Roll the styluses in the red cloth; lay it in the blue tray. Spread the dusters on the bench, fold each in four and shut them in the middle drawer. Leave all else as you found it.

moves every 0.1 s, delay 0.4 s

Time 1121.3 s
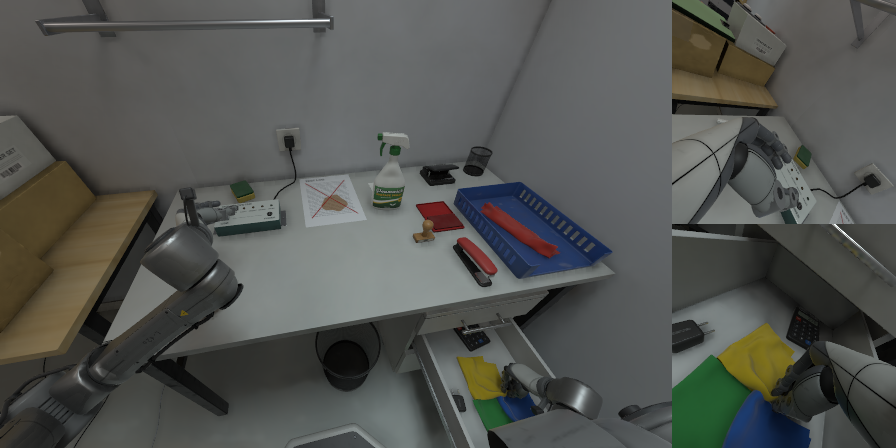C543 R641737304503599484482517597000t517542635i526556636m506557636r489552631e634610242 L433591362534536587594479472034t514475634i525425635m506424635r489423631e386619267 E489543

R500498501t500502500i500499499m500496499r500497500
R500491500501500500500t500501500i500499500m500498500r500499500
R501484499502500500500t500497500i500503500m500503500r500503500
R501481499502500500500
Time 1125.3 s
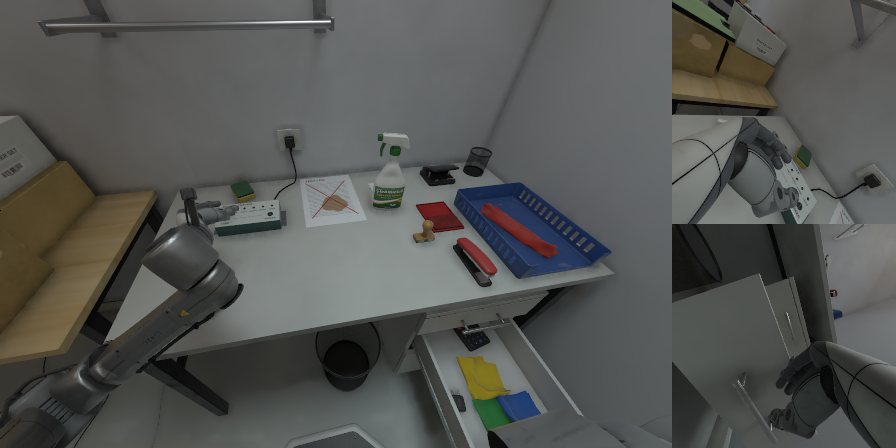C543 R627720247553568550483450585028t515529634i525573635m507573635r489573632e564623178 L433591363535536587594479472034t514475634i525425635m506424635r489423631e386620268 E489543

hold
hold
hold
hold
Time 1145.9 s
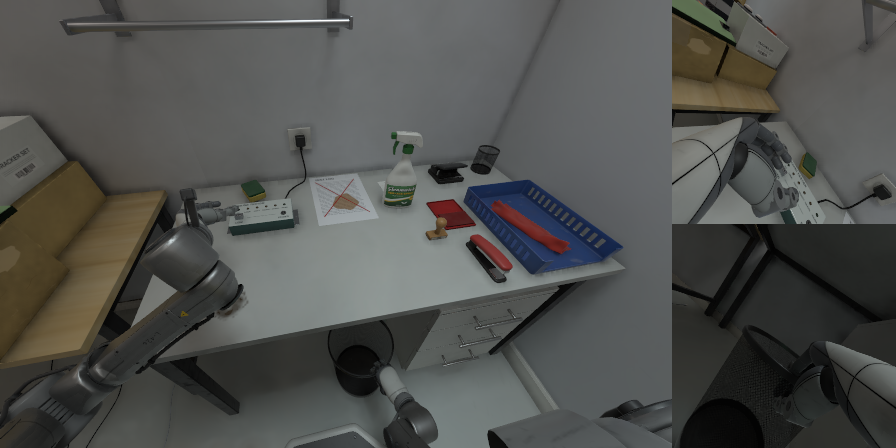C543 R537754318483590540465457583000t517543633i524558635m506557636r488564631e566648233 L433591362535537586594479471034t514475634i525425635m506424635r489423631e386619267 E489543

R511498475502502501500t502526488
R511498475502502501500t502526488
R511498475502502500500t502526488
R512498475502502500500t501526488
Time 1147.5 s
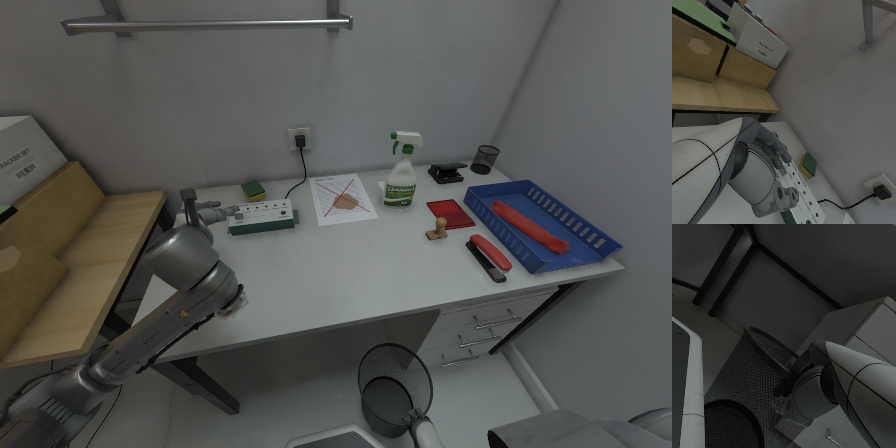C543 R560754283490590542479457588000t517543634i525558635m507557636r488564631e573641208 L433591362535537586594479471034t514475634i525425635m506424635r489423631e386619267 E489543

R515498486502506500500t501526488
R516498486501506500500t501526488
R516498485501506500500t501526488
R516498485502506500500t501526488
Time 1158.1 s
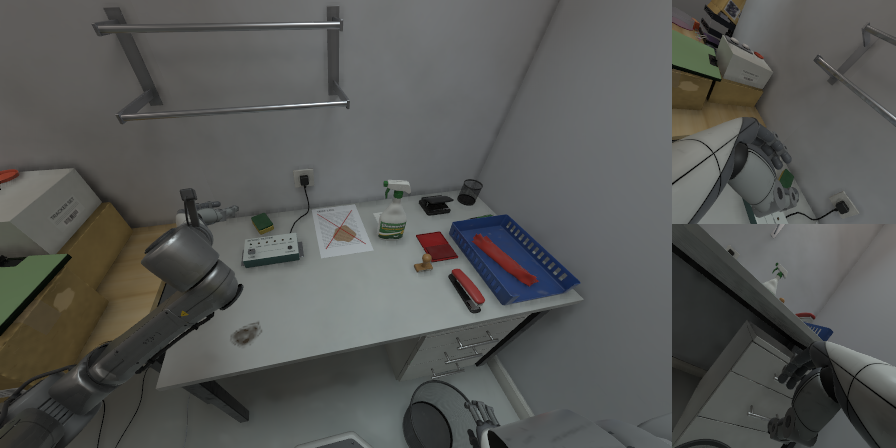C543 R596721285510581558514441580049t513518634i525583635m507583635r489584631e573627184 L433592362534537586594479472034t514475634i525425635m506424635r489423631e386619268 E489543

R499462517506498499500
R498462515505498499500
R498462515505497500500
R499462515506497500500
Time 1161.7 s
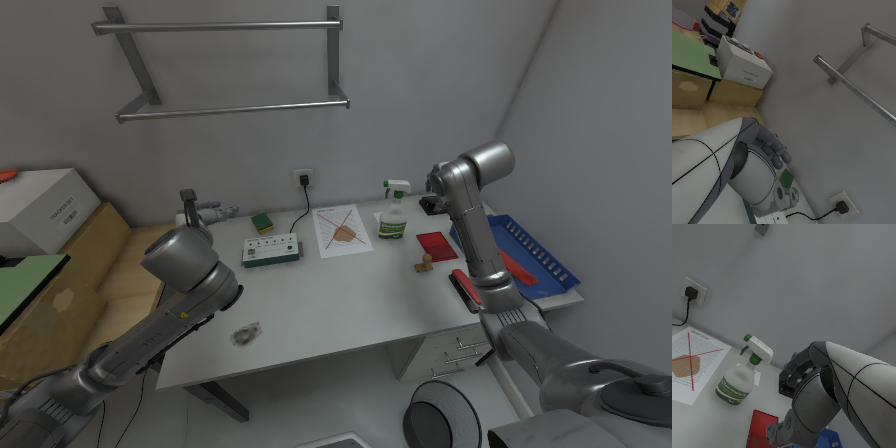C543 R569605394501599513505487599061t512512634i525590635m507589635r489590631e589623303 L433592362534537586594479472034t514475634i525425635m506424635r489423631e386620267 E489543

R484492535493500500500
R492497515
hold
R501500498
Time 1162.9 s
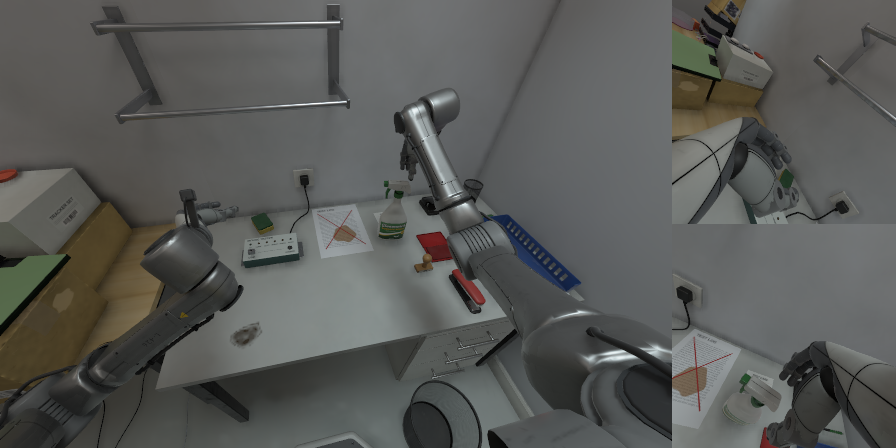C543 R557604423500599486505514599061t512512634i525590635m507589635r489590631e574595332 L434592361534537586594479472034t514475634i525425635m506424635r489423631e387620266 E489543

R500515500
R500514500
R499515500
R500510500
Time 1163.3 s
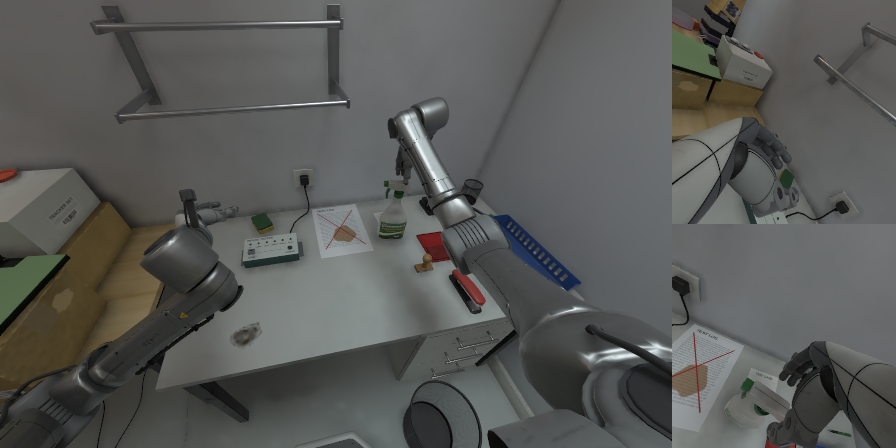C543 R556611428500598483505517598060t512513634i525589635m507589635r489589631e571593333 L434592361534537586594479472034t514475634i525425635m506424635r489423631e387619266 E489543

R500504499
hold
hold
hold
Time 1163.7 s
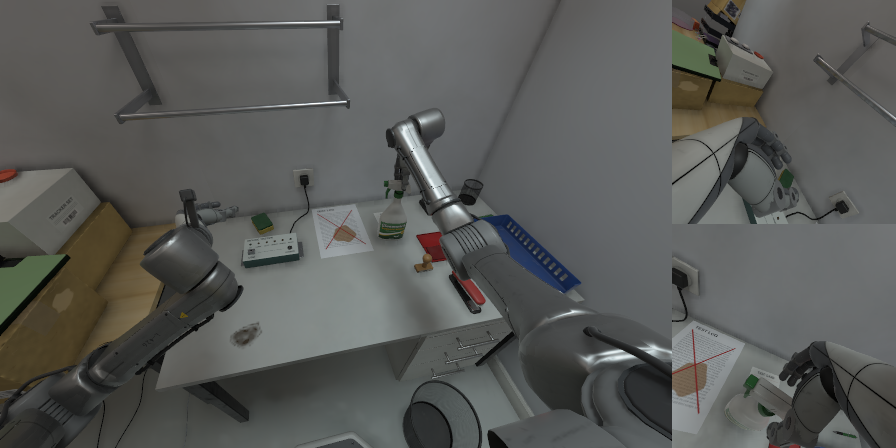C543 R555618428500599483505517598059t512513634i525589635m507589635r489589631e570596332 L434592361535537586594479472034t514475634i525425635m506424635r489423631e386619266 E489543

hold
hold
R499498498
hold
R500498498
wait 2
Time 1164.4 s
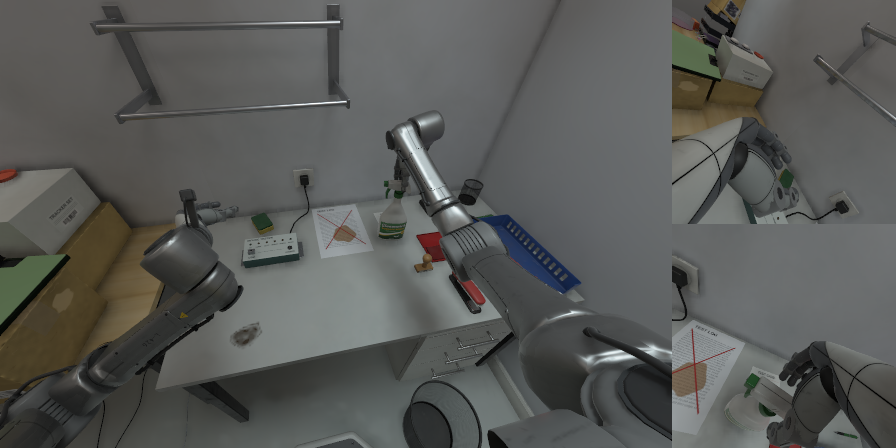C543 R556618428500599483505517598059t512513634i525589635m507589635r489589631e570596332 L434592361535537586594479471034t514475634i525425635m506424635r489423631e386619266 E489543

Rt500502500i500497500m500498500r500498500
Rt501505500i500495500m500495500r500495500
Ri500495500r500495500
Rt501504500i500495500m500495500r500495500
Rt501504500i500495500m500495500r500495500
Ri500495500m500495500r500495500
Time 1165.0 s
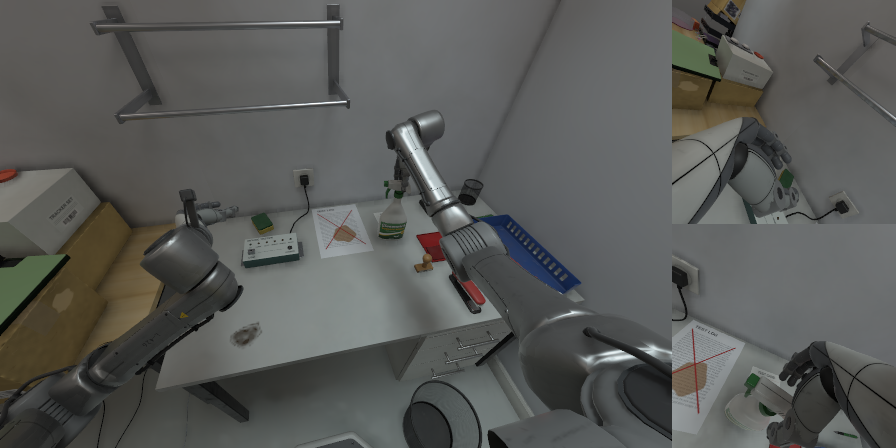C543 R555618428500599483505517598059t513513634i525588635m507589635r489589631e570596332 L434591361535537586594479471034t514475634i525425635m506424635r489423631e386619266 E489543

Rt500503500i500495500m500495500r500495500
Rt500503500i500495500m500495500r500495500
Rt500503500i500495500m500495500r500495500
Rt501503500i500495500m500495500r500495500
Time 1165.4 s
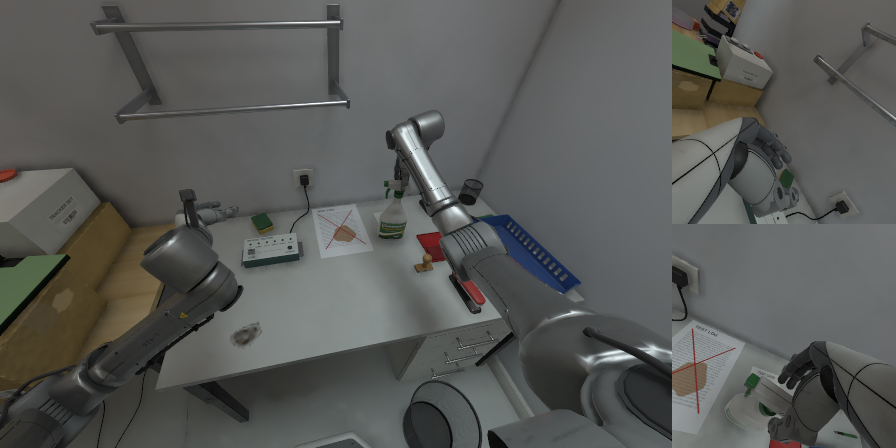C543 R555618428500599483505517598047t513519634i525582635m507582635r489582631e570596332 L434591361535537586594479471034t514475634i525425635m506424635r489423631e386619266 E489543

Rt501503500i500495500m500495500r500495500
Rt501503500i500495500m500495500r500495500
Rt501503500i500495500m500495500r500495500
Rt501503500i500495500m500495500r500495500
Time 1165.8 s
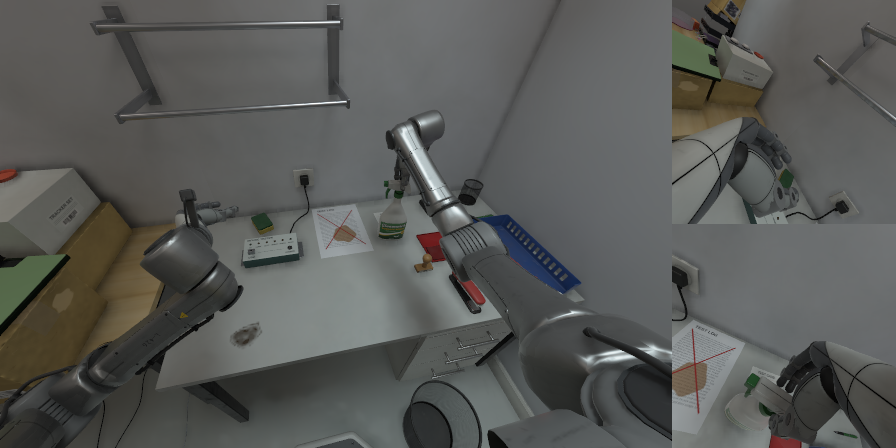C543 R555618428500599483505517598037t514522634i525575635m507576635r489576631e570596332 L434591361535537586594479471034t514475634i525425635m506424635r489423631e386619266 E489543

Rt501504500i500495500m500495500r500495500
Ri500495500m500495500r500495500
Rt500501500i500499500m500499500r500495500
Rt501513497i499494497m500498498r500498499
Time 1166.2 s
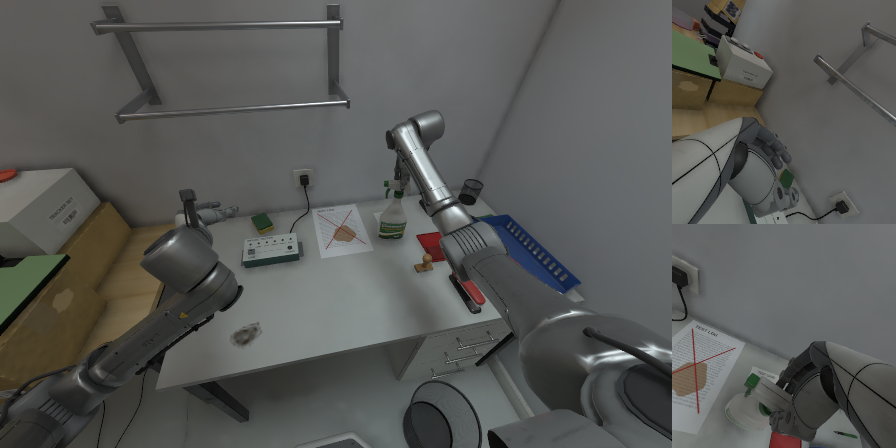C543 R555618428500599483505517598027t515526634i525569635m507570635r489570631e570596332 L434591361535537586594479471034t514475634i525425635m506424635r489423631e386619266 E489543

Rt502525493i498489495m500495497r500497499
Rt503530490i498485494m500493497r500495498
Rt503528490r500495498
Rt503529490i498483494m499491497
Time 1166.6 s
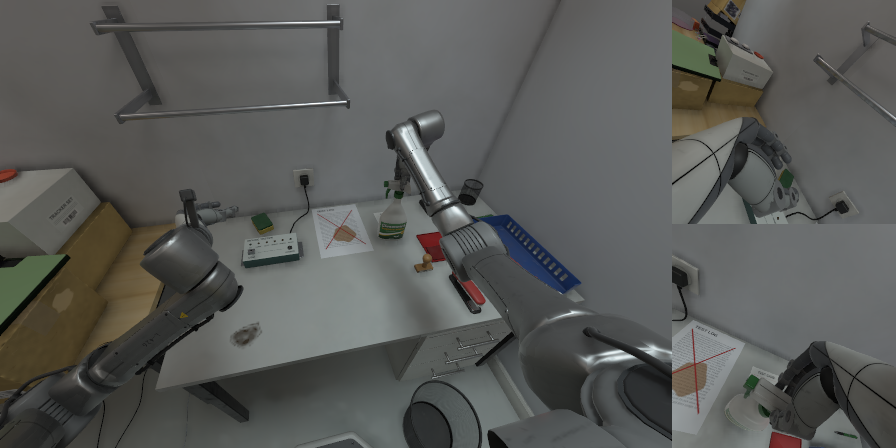C543 R555618428500599483505517598022t515527634i525565636m507566636r489565632e570596332 L434591361535537586594479471034t514475634i525425635m506424635r489423631e386620266 E489543

Rt503528490
Rt503528490
Rt503529490
R499498498t503529490i497484494
R499496498t503529490
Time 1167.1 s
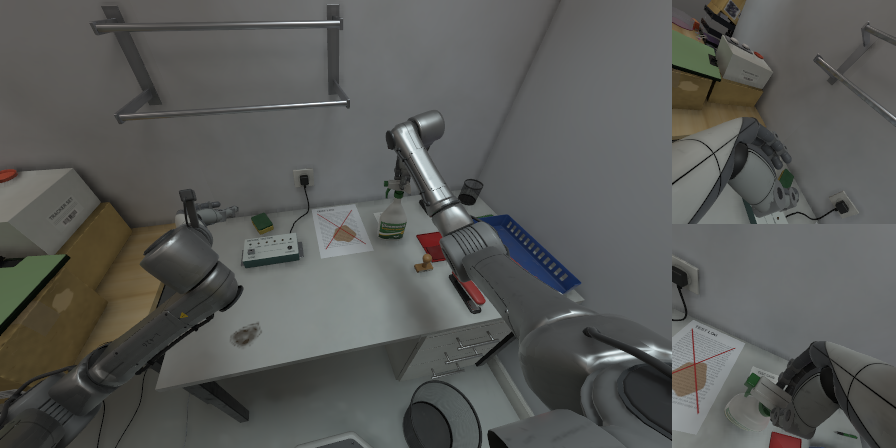C543 R555618428500599483505517598019t515530634i525564635m506565635r489565631e570596332 L434591361534537586594479471034t514475634i525425635m506424635r489423631e386619266 E489543

R500494499t503529490
R500493499t502529490
R500490498t502529490
R500486497t502528490
R500484497t502528490i498483493
R500482497t502528490
R500484497499500500500t502528490
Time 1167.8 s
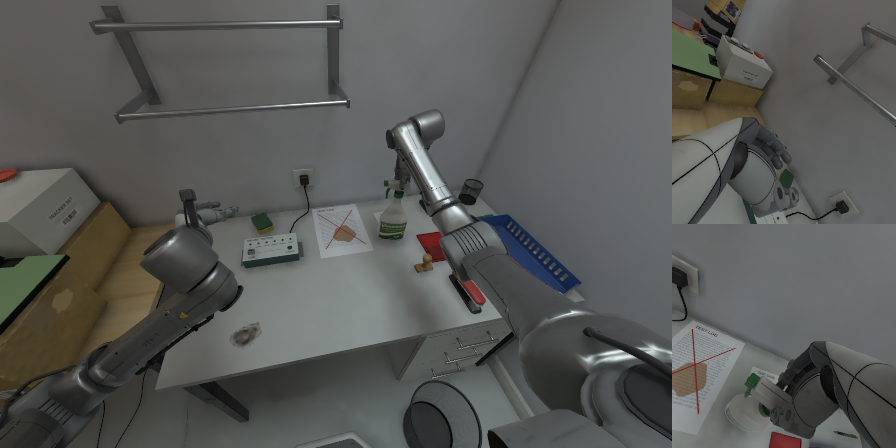C543 R555618428499599483505517598019t515530634i525565635m506565635r489565631e570596331 L434592361534537586594479472034t514475634i525425635m506424635r489423631e386619266 E489543

Rt502528490
Rt502528490
Rt502528490
Rt502528490
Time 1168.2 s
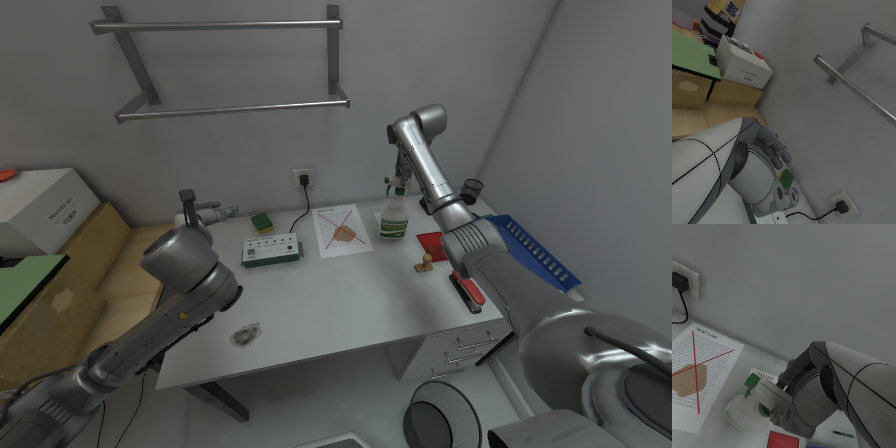C543 R555613427499599483505517598019t515530634i525565635m506566635r489565631e570595332 L434591361534537586594479471034t514475634i525425635m506424635r489423631e386619266 E489543

R498495495t502528490
R495495486t502528490
R492496478t502528490
R491497474t502528490
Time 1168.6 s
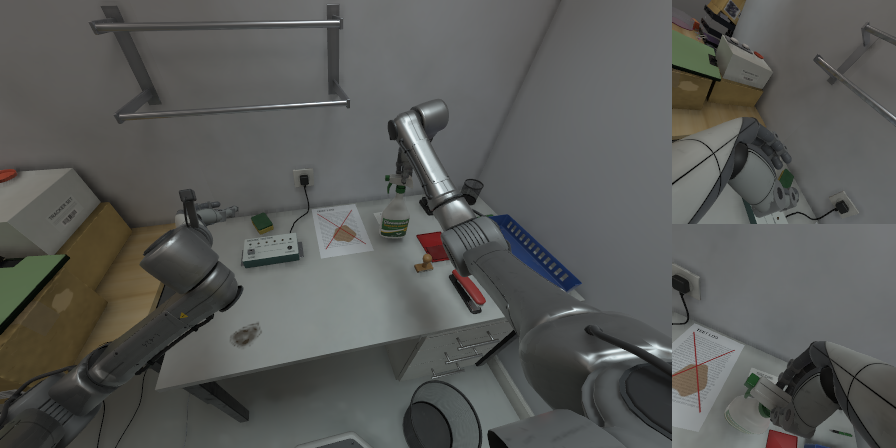C543 R556612427499598482505518598019t515530634i525565635m506566635r489565631e570594333 L434591361534537586594479472034t514475634i525425635m506424635r489423631e386619266 E489543

R490496474t502528490
R490496474t501528490
R489497474t501528490
R487497473t501528490
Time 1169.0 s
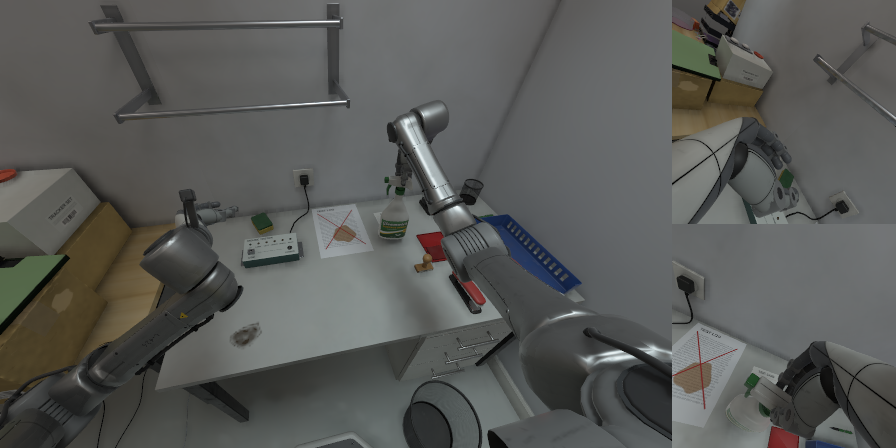C543 R554611423499599483505517598019t515530634i525565635m506566635r489565631e571598330 L434592361535537586594479471034t514475634i525425635m506424635r489423631e386619266 E489543

R485497471t501528490
R484497470t501528490
R484497471t501528490
R484497471t501528490
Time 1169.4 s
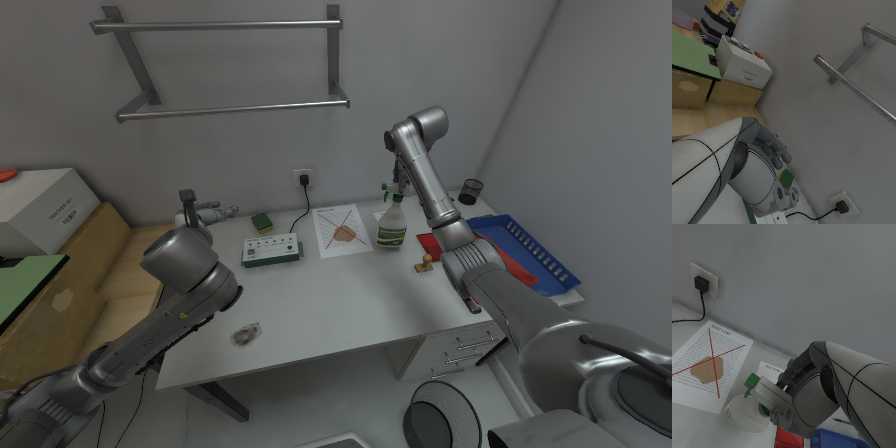C543 R550611413499599483505517598019t515530634i525565635m506566635r489565631e571605326 L434592361535537586594479471034t514475634i525425635m506424635r489423631e386619266 E489543

R485497472t501528490e496511491
R487498475t501528490e498509492
R489497479t501528490e504505495
R489497480t501528490e519498498
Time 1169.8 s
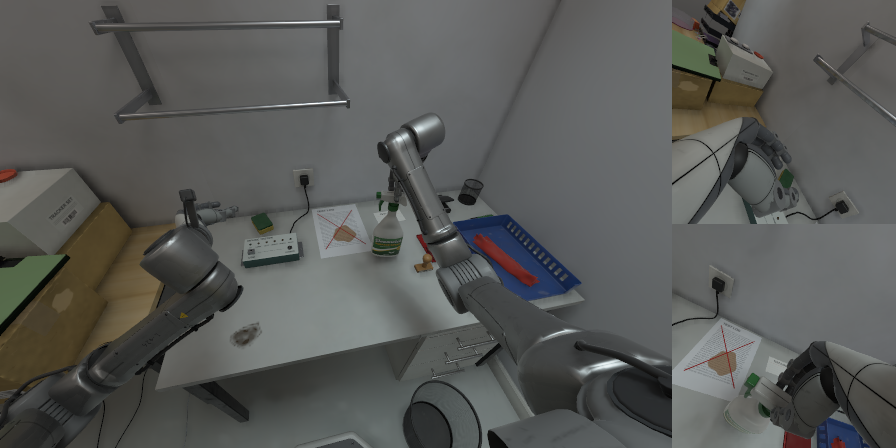C543 R544612402499599483505517598019t515530634i525565635m506566635r489565631e569612321 L434591361535537586594479471034t514475634i525425635m506424635r489423631e386619266 E489543

R490497480t501528490e530493500
R491497480t501528490e531491500
R492498483499500501500t501528490e523492500
R494497489t501528490e513495501
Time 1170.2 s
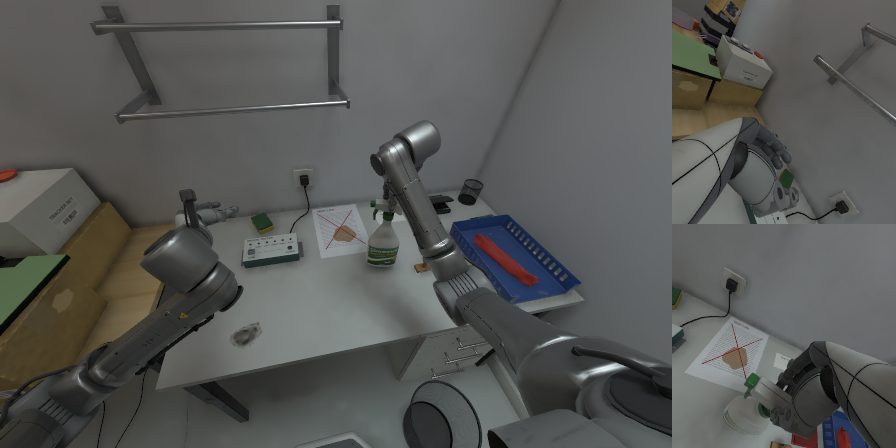C543 R539612392499599483505517598019t515530634i525565635m506566635r489565631e569616318 L434592361535537586594479471034t514475634i525425635m506424635r489423631e387620266 E489543

Rt501528490
Rt501528490
Rt501528490
R500497499t501528490 B498500500
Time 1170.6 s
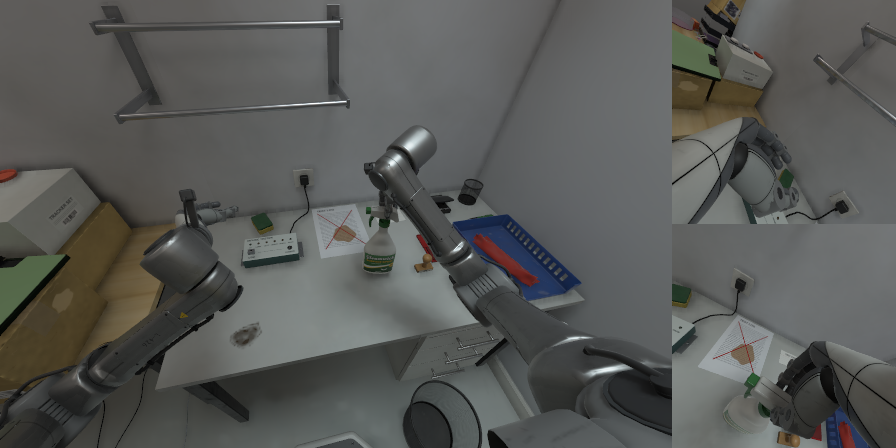C543 R535612385500599483505517598019t515530634i525565635m506565635r489565631e580613317 L434591361535537586594479471034t514475634i525425635m506424635r489423631e386619266 E489543

Rt501528490 B490500500
Rt501528490 B476500500
Rt500528490 B461500500
Rt500529490 B449500500
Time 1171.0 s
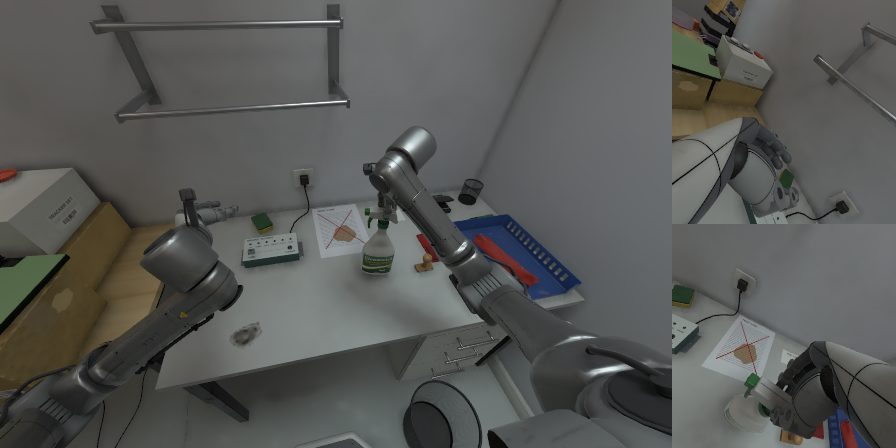C543 R535612384499598483505517598019t515530634i525565635m506566635r489565631e581613317 L434591361535537586594479472034t514475634i525425635m506424635r489423631e386619266 E489543

Rt500529490 B441500500
Rt500529490 B438500500
Rt500528490 B439500500
Rt500528490 B444500499
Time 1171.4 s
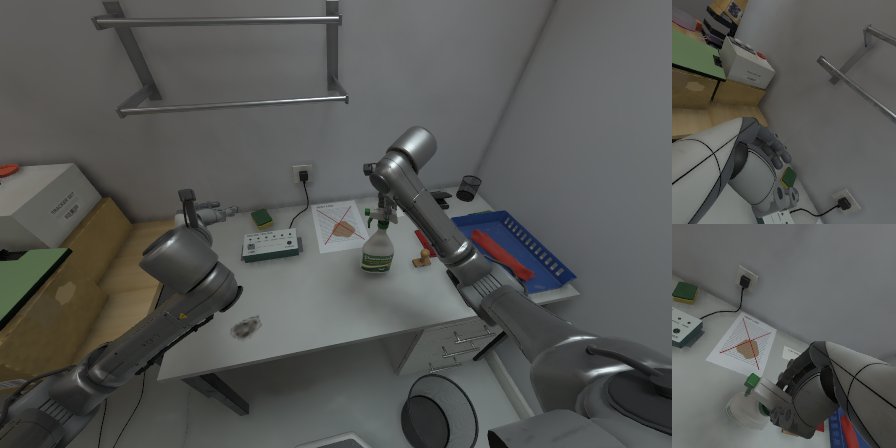C543 R535613382499598482505518598019t515530634i525565635m506565635r489565631e582613315 L434592360535537586594479472034t514475634i525425635m506424635r489423631e387619264 E489543

Rt500529490 B453500499
Rt500529490 B466500500
Rt500529490 B482500500
Rt500528490
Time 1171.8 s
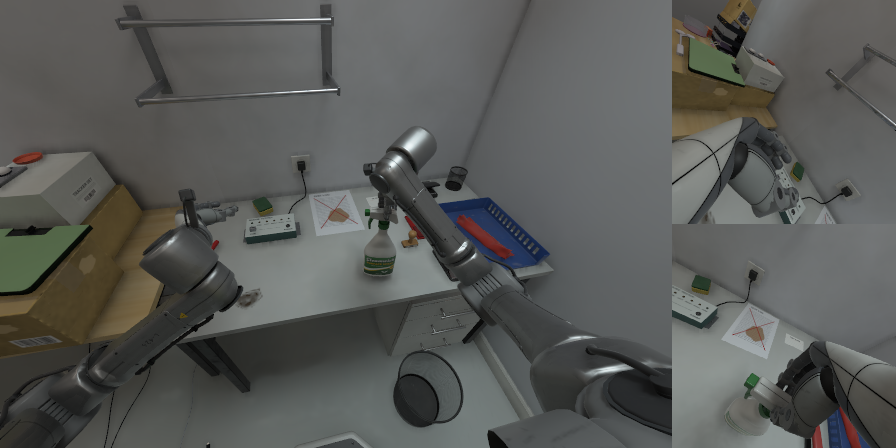C543 R535612384499598483505517598019t515530634i525565635m506565635r489565631e581613318 L434591361535536586594479471034t514475634i525425635m506424635r489423631e386619267 E489543

Rt500528490
Rt500528490
Rt500529490r500496499
Rt500529490
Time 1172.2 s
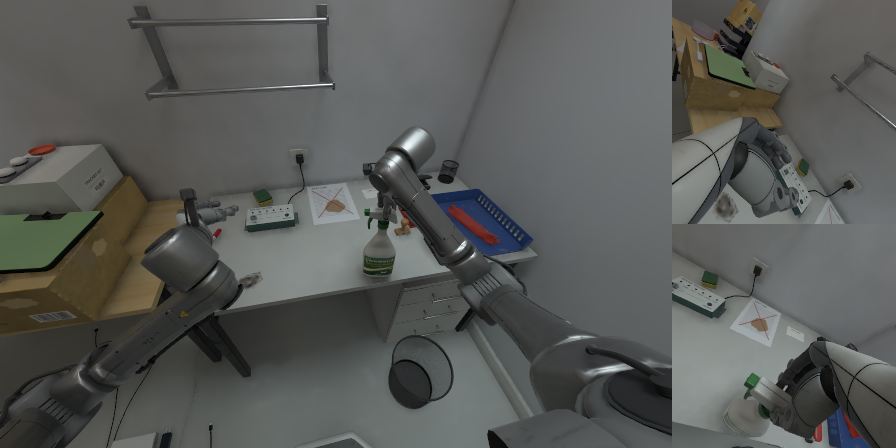C543 R534612385499599483505517598019t515530634i525565635m506565635r489565631e581613320 L433591362534536587594479471034t514475634i525425635m506424635r489423631e386620269 E489543

Rt500529490
Rt500528490r500495498
Rt500528490
Rt500529490
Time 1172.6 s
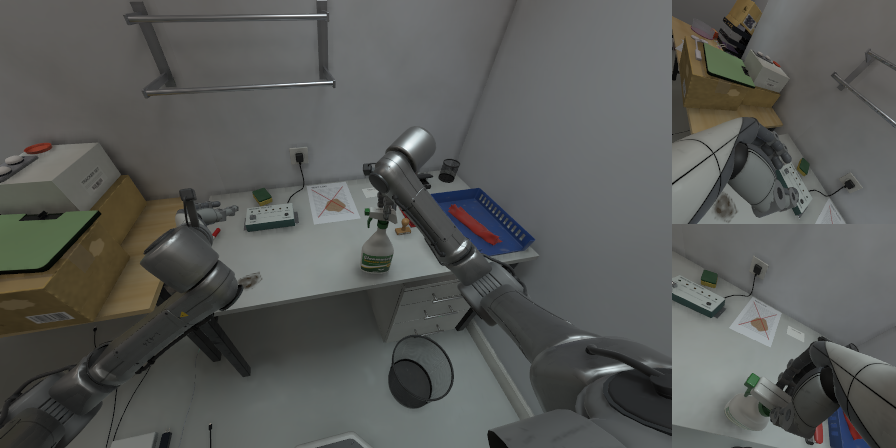C543 R535613384499598482505518598019t515530634i525565635m506565635r489565631e581613316 L434592361535537586594479472034t514475634i525425635m506424635r489423631e387619266 E489543

Rt500529490
R500496498t500529490
R500498500501500500500t500529490e504498501
R499500501t500529490e508496501
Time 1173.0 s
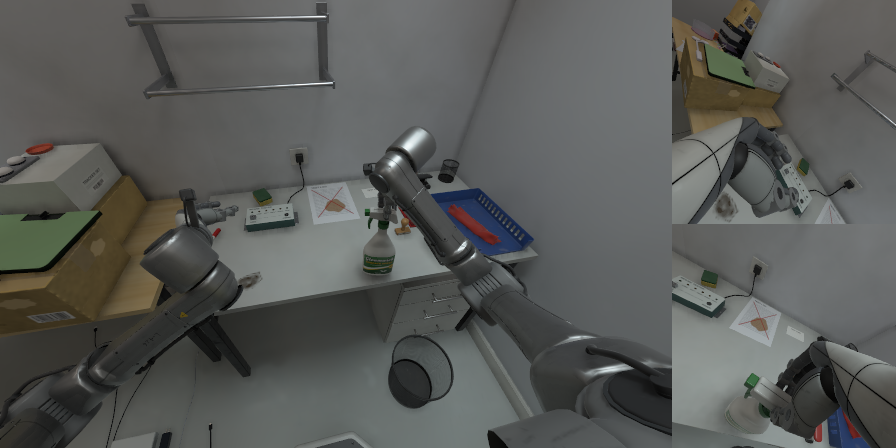C543 R535612384499598482505518598019t515530634i525565635m506565635r488565631e581613317 L434591361534537586594479472034t514475634i525425635m506424635r489423631e386619266 E489543

R499501502501500500500t499529490e510495500
R498501501502499500500t499529490e508495500
R499501501t499529489m500491496e506498500
R499501501502500500500t499529489
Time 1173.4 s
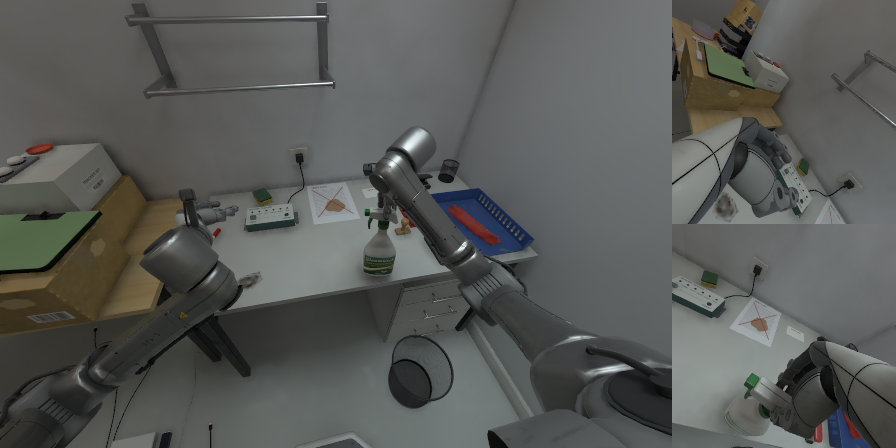C543 R535612384499599483505517598019t515530634i525565635m506565635r488565631e582613317 L434591361535537586594479471034t514475634i525425635m506424635r489423631e386619266 E489543

R499500501t499529490
R499500499t499529490
R500500498t499529490
R500500498t499529489
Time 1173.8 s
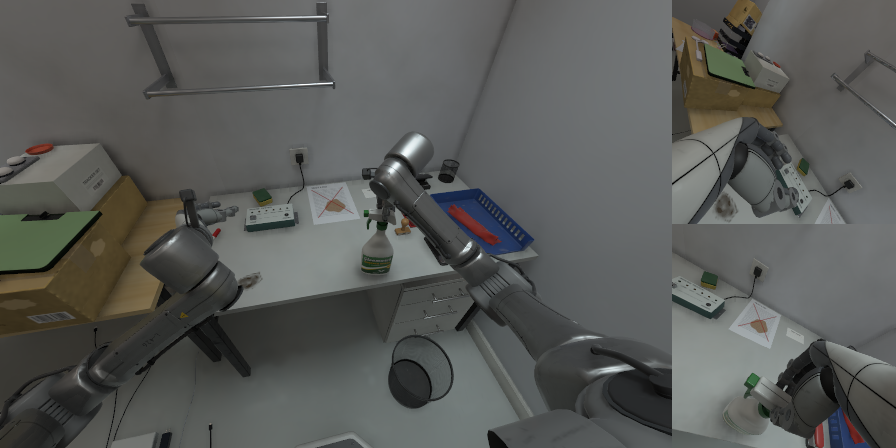C543 R534615385499599485504515599019t515530634i525565635m506565635r488565631e585612317 L434592361535537586594479472034t514475634i525425635m506424635r489423631e386619266 E489543

R500499499t499529489
R499500499t499529490
R500500499t499529490
R500500498t499529490
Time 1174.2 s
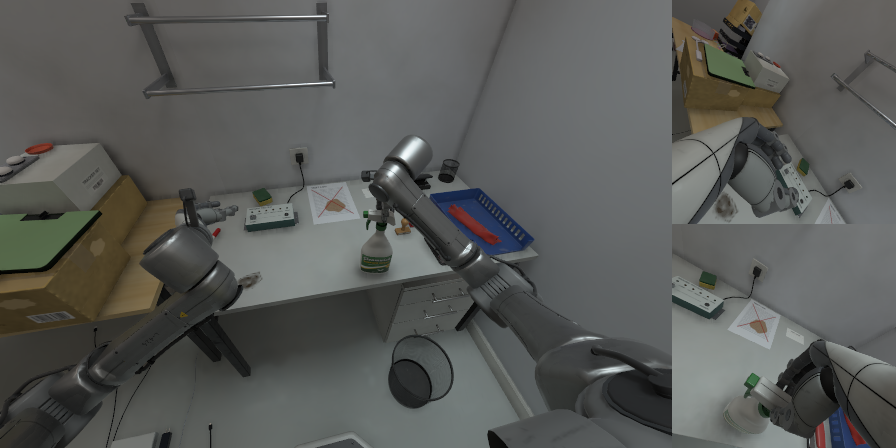C543 R534616386499599486504514599019t515530634i525565635m507565635r488565631e586612316 L434591361534537586594479472034t514475634i525425635m506424635r489423631e386619266 E489543

Rt499529489
Rt499529489
Rt499529489
Rt499529490
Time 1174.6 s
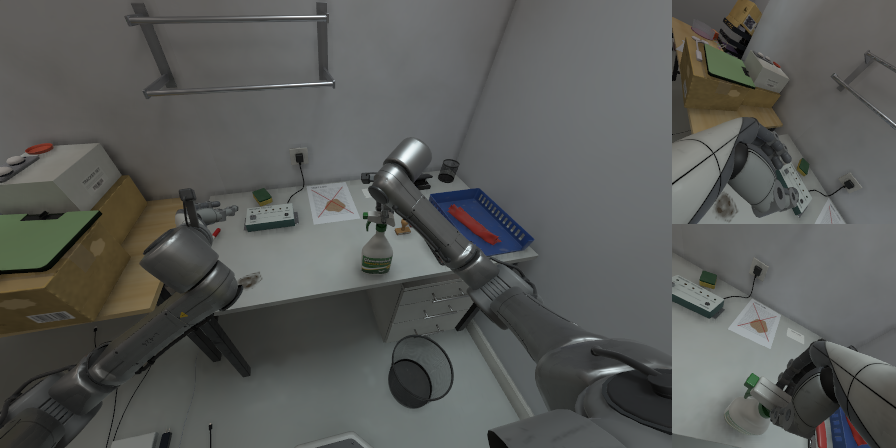C543 R534617386499599486504514599019t515530634i525565635m507565635r488565631e586613315 L434591361534537586594479472034t514475634i525425635m506424635r489423631e386619266 E489543

Rt499529490
R500499499t499529490
Rt499529489
Rt499529489i497484494
R499500499t499529489
Rt499529489
Rt499529490
Rt499529490r501496499
Rt499529490
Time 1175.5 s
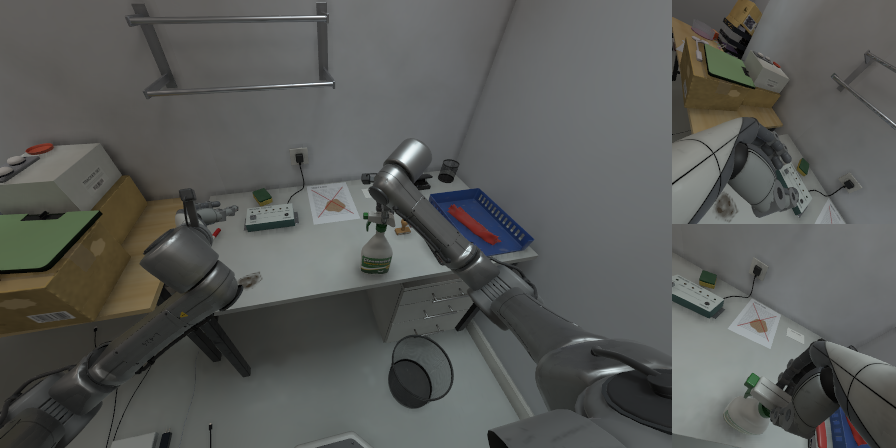C543 R534618386499599486504514599019t515530634i525565635m507565635r488565631e586613316 L434591361535537586594479471034t514475634i525425635m506424635r489423631e386619267 E489543

R500497499t498529490
Rt498529490
Rt498529490
Rt498529490
Rt498529489
R500496499t498529489
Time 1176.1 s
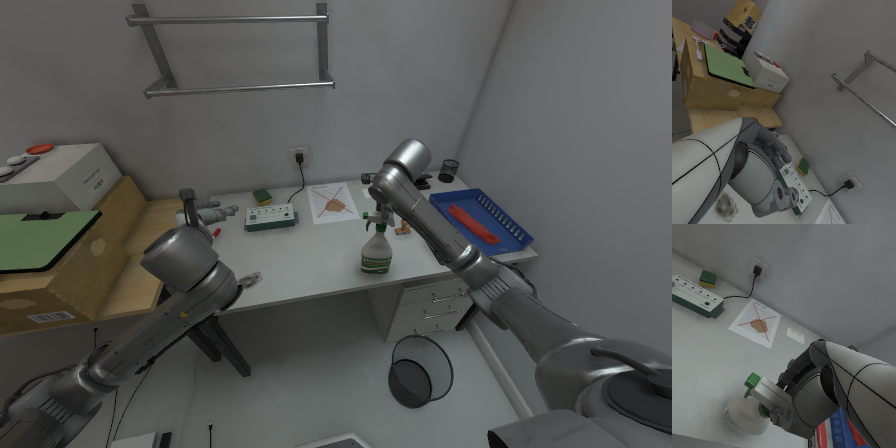C543 R534618386499599486504514599019t515530634i525565635m507565635r489565631e586613316 L434591361534537586594479471034t514475634i525425635m506424635r489423631e386619267 E489543

Rt498529490
Rt498528490r500495498
Rt498528490
R500499498t498520494i498488496m500494497r500497499
Rt499506499i500497499m500498499r500499500
Rt500499500i500501500m500501500r500501500
hold
Ri500501500m500501500r500501500
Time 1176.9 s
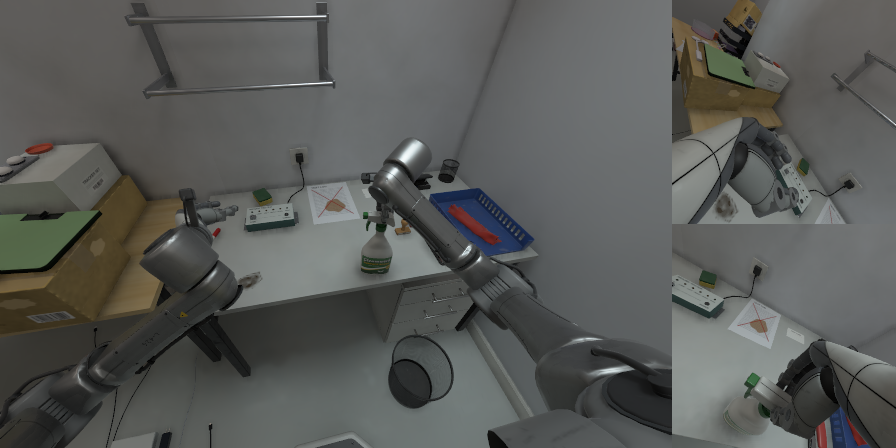C543 R534617386499599486504514599019t515530634i525565635m507565635r489565631e586613315 L434591361534537586594479472034t514475634i525425635m506424635r489423631e386619266 E489543

Rt500500499i500501500m500501500r500502500
Rt500498500i500503500m500503500r500504500
Rt499496500i500507500m500507500r500507500
Rt500497500r500507500
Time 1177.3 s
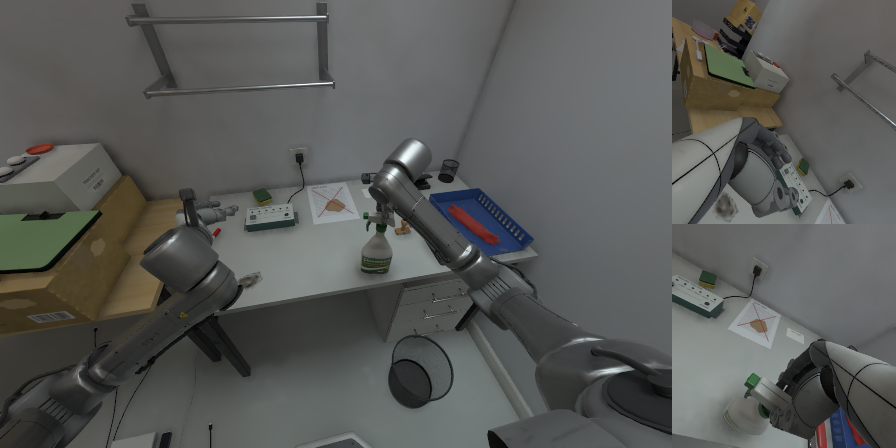C543 R534617386499599486504514599023t515528634i525567636m507567636r489566632e586613316 L434591361534537586594479471034t514475634i525425635m506424635r489423631e386619267 E489543

Rt500500501i500504500
Rt500503500
hold
hold
hold
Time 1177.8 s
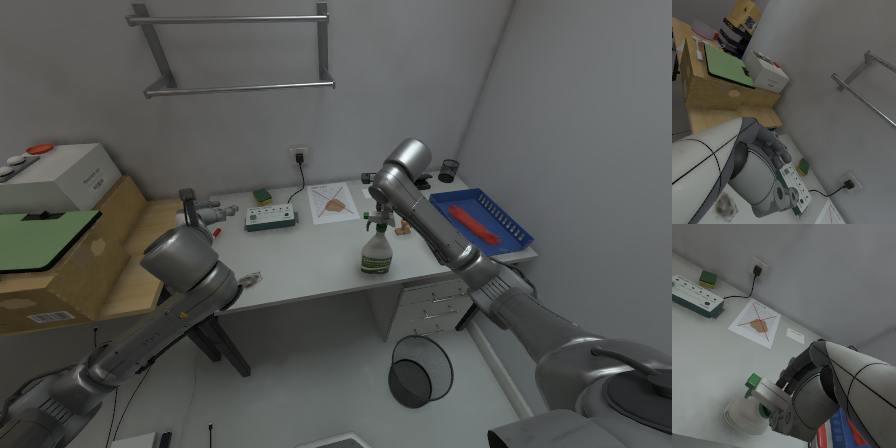C543 R534617386499599486504514599032t514524634i525573636m507573636r489573632e586613316 L434591361535537586594479471034t514475634i525425635m506424635r489423631e387619267 E489543

Rt500498500i500502500m500502500r499502500
Rt499495500i500506500m500505500r499505500
Rt499492500i500509500m500509500r500508500
Rt498490500i500510500m500510500r500510500
Rt498490500i500509500m500510500r500510500
hold
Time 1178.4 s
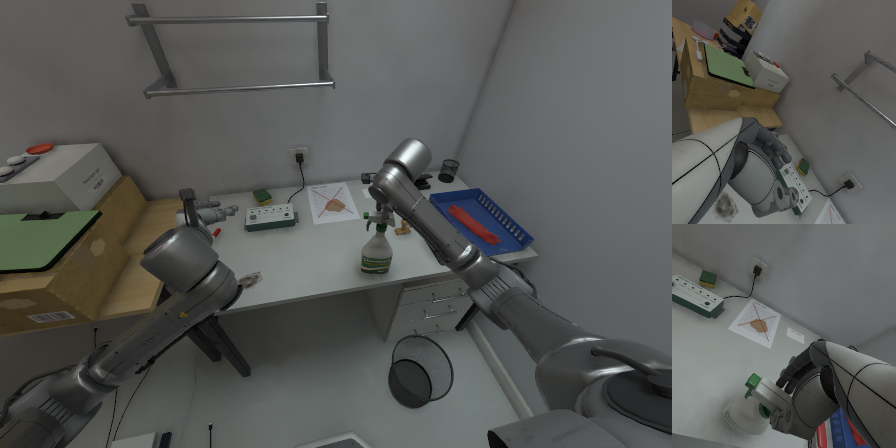C543 R534617386499599486504514599031t515527634i525574636m507574636r489575632e586613316 L434591361535537586594479471034t514475634i525425635m506424635r489423631e386619267 E489543

hold
Rt500499500
hold
hold
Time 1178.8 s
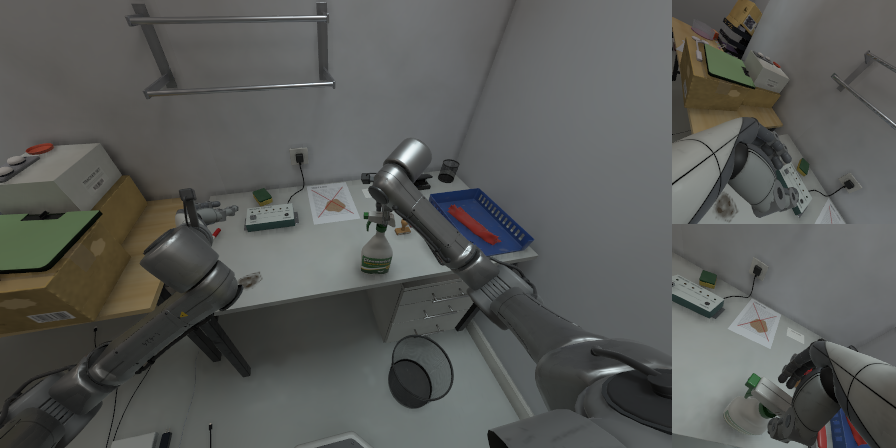C543 R534617386499599486504514599053t513516634i525586636m507586636r489586632e586613316 L434591361535537586594479471034t514475634i525425635m506424635r489423631e386619267 E489543

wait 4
R500493499t500499500i500501500m500501500r500501500
R500488498e505489507
R500483498i500501500e511482511
R500481499e514478512
R500480499e513476512
R501479499t500499500i500502500m500502500r500502500e514474511
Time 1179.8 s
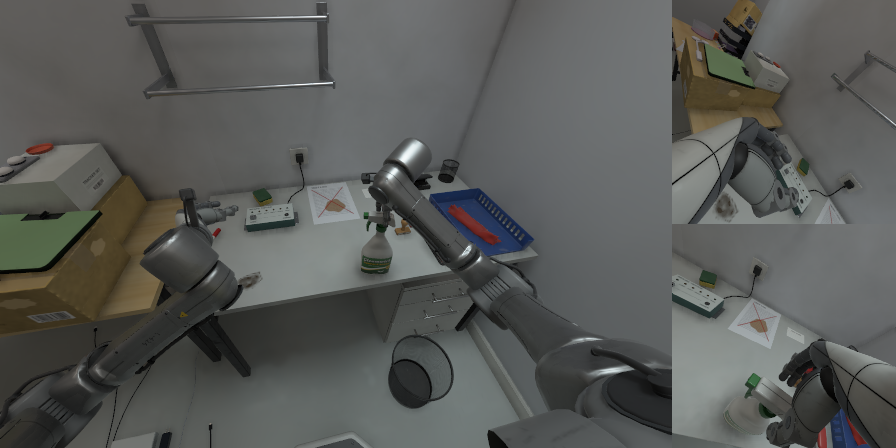C543 R534617386499599486504514599060t512513634i525588636m507589636r488590632e586612316 L434591361535537586594479471034t514475634i525425635m506424635r489423631e386619267 E489543

R505476497503500500500t499496500i500504500m500504500r500504500e522472508
R510471495506500500500i500504500e529467505
R514468494507500500500e533464502
R515469493508500500500i500502500r500501500e534462499
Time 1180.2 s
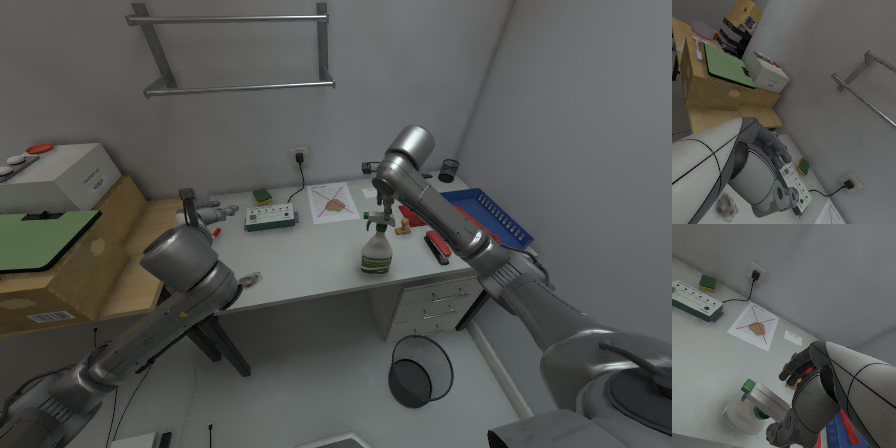C543 R534610386499599486504514599061t512512634i525589636m507590636r488590632e591604320 L434591361535537586594479471034t514475634i525425635m506424635r489423631e386619267 E489543

R521478488510500500500t499496500i500505500m499504500r500504500e543466487
R528487481512500500500t499495500i500505500m499505500r500505500e546478474
R533493477514500500500
R533494477514500500500m500502500
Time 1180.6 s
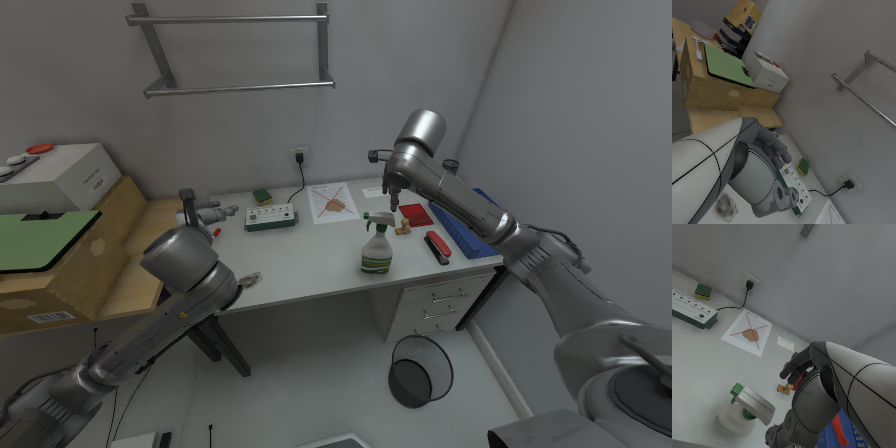C543 R537599385500600493505507600069t512508634i525593636m507593636r488594632e602592322 L434591361535537586594479471034t514475634i525425635m506424635r489423631e386619267 E489543

R532494478514500499500
R532494478514500499500e531507457
R532494478514500499500e529509454
R530495479514500499500
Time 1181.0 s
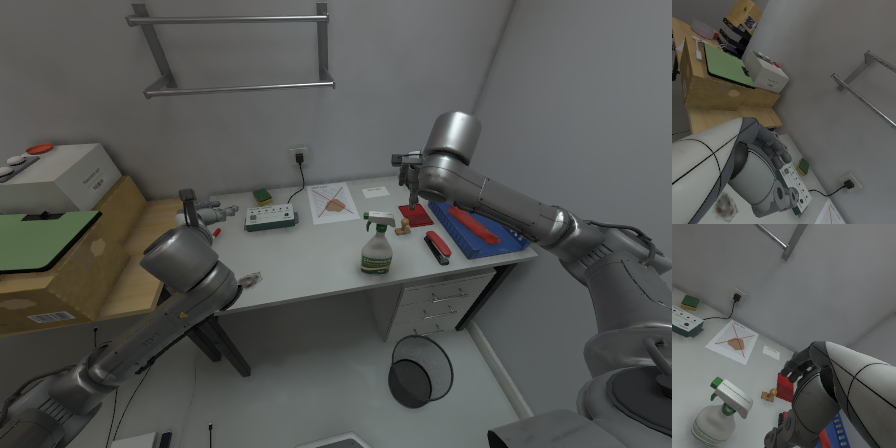C543 R548593379500599510505490599078t511504634i525598636m506598636r488598632e620582313 L434591361535537586594479471034t514475634i525425635m506424635r489423631e386619266 E489543

R519497486509500499500
R507499494
R500499499
hold
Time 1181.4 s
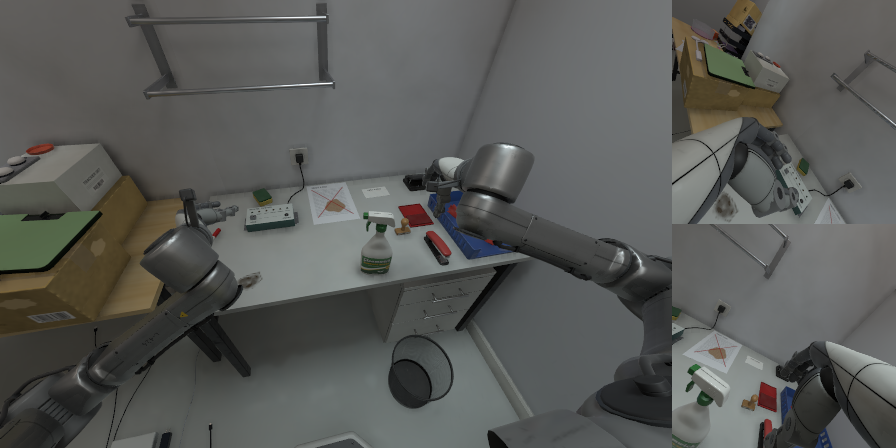C543 R561590372501595530504470595079t511503634i525598636m506599636r488599632e633584295 L433591362535537586594479471034t514475634i525425635m506424635r489423631e386619267 E489543

hold
hold
hold
hold
